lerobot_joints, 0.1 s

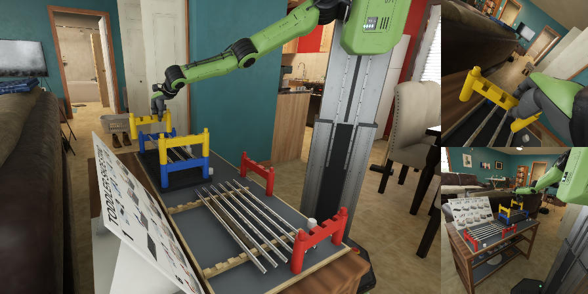R joints 24 53 31 -69 90, 301 -774 214, -9 -15 -99, -48 -86 17, 12, tips 15 38 125, 22 65 127, 2 65 130, -10 40 66. Torso joints 869. Base. Camera 1128 -187 441, -88 -32 -34, -35 94 3
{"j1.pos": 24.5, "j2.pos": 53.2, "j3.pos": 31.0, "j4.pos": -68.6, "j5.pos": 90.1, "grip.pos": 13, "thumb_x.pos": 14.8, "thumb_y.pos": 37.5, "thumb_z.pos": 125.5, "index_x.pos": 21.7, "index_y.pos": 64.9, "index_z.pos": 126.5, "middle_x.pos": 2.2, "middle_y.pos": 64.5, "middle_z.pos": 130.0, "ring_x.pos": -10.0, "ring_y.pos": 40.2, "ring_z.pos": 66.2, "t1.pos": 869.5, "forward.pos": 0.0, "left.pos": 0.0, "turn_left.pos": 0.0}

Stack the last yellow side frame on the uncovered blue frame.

{"j1.pos": 24.2, "j2.pos": 53.3, "j3.pos": 31.3, "j4.pos": -68.7, "j5.pos": 90.3, "grip.pos": 0, "thumb_x.pos": 16.6, "thumb_y.pos": 64.0, "thumb_z.pos": 114.5, "index_x.pos": 21.0, "index_y.pos": 51.7, "index_z.pos": 122.7, "middle_x.pos": 3.8, "middle_y.pos": 53.7, "middle_z.pos": 126.7, "ring_x.pos": -10.0, "ring_y.pos": 40.2, "ring_z.pos": 66.9, "t1.pos": 869.5, "forward.pos": 21.8, "left.pos": -1.0, "turn_left.pos": -5.7}
